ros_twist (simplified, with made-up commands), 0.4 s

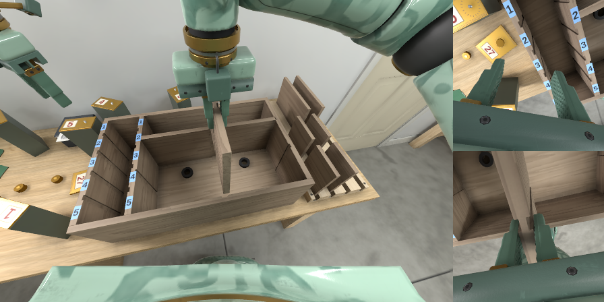R 384 19 323, -1 0 -100, 20 -98 -1, 15. L 453 378 329, 0 -1 -100, -47 -88 1, 58. Base. Head 0 54. Camera 151 1 547, 58 0 -81, 0 -100 0

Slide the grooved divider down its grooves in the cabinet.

right_twist: {linear: {x: -0.002, y: 0.010, z: -0.037}, angular: {x: 0.00, y: -0.02, z: 0.00}}
right_gripper: {position: 0.000}
left_twist: {linear: {x: 0.000, y: 0.000, z: 0.000}, angular: {x: 0.00, y: 0.00, z: 0.00}}
left_gripper: {position: 0.058}
cmd_vel: {linear: {x: 0.000, y: 0.000}, angular: {z: 0.000}}
head: {pan: 0.00, tilt: 0.00}
